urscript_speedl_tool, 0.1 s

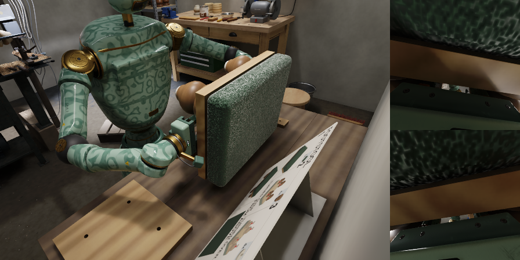R 3 390 580, 64 0 76, -1 100 1, 59. L 149 390 750, -65 0 -76, 0 -100 -1, 60. Base. Camera 568, -4 58 81, 100 7 0

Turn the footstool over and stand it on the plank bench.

speedl(in_tool([-0.003, 0.038, 0.000, -0.01, -0.03, -0.95]), a=5) # right
rq_move(105) # right
speedl(in_tool([-0.008, -0.041, 0.008, -0.02, 0.00, 0.96]), a=5) # left
rq_move(107) # left
set_base([0.000, 0.000, 0.00])
